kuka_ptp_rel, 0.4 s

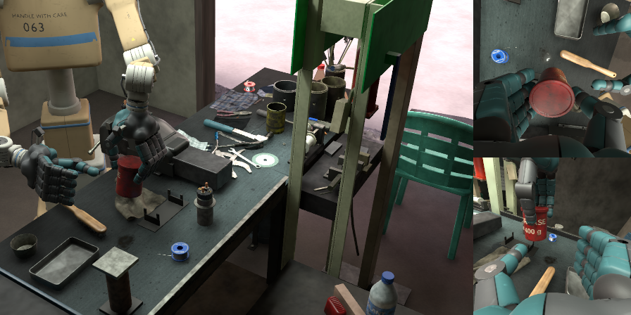R joints 29 -3 61 80 -50 -7, 681 72 178, 51 85 -15, 86 -47 21, 104, tips 0 -67 180, 43 63 184, 14 63 184, -14 63 184, -43 63 184. L joints 54 17 57 -153 103 -113, 693 222 210, 10 -17 -98, -54 -84 9, 68, tips 0 49 180, 43 -45 184, 14 -45 184, -14 -45 184, -43 -44 184. Torso joints 617. Camera 2074 191 1094, -82 21 -53, 23 97 2

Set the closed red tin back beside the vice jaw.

R: PTP_REL {A1 -0.44, A2 0.14, A3 0.65, A4 -0.08, A5 -0.26, A6 0.24}
R: GRIP(105.0)
L: PTP_REL {A1 -5.07, A2 6.12, A3 5.32, A4 1.15, A5 3.95, A6 -7.96}
L: GRIP(53.5)
